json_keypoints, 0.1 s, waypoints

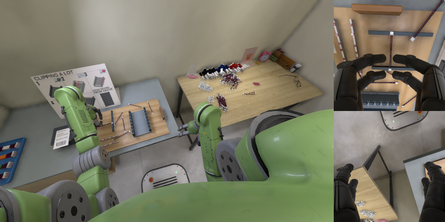R 282 -219 113, 9 -3 -100, 29 96 0, 126, tips 18 -79 144, 18 78 144, -18 78 144, -18 -78 144. L 512 317 82, 0 0 -100, 100 7 0, 11, tips 18 13 131, 18 -14 131, -18 -14 131, -18 14 131. Base. Camera 99 -17 713, 51 -14 -85, -25 -97 0
{"right": {"points": [270.4, -215.3, 232.0, 260.8, -288.7, 112.6, 302.7, -148.8, 112.6], "thumb": [18.4, -78.7, 144.2], "index": [18.4, 78.3, 144.4], "middle": [-18.4, 78.3, 144.4], "ring": [-18.4, -78.3, 144.4]}, "left": {"points": [512.4, 317.2, 202.2, 527.4, 318.2, 82.1, 496.5, 316.1, 82.2], "thumb": [18.4, 13.4, 130.9], "index": [18.4, -13.6, 130.8], "middle": [-18.4, -13.6, 130.7], "ring": [-18.4, 13.6, 130.8]}, "base": [0.0, 0.0, 0.000]}

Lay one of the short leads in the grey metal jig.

{"right": {"points": [270.2, -214.8, 231.4, 260.7, -288.2, 112.0, 302.6, -148.2, 112.1], "thumb": [18.4, -78.8, 144.2], "index": [18.4, 78.6, 144.2], "middle": [-18.4, 78.6, 144.2], "ring": [-18.4, -78.7, 144.2]}, "left": {"points": [514.5, 315.8, 175.7, 529.4, 316.7, 55.6, 498.6, 314.7, 55.7], "thumb": [18.4, 13.2, 131.3], "index": [18.4, -13.8, 130.9], "middle": [-18.4, -13.8, 130.9], "ring": [-18.4, 13.9, 130.9]}, "base": [-0.5, 0.3, 0.000]}
